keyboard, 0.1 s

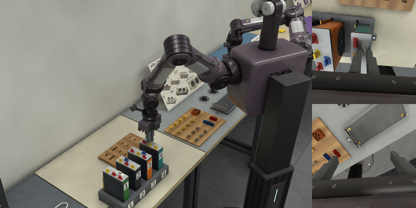R 430 982 1887, 0 100 0, 91 0 42, 110. L -25 1039 1345, 0 100 0, 59 0 80, 10. Base. Camera 1221, 0 53 85, 100 0 0

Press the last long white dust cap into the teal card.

L> a2 r7 s1 z9
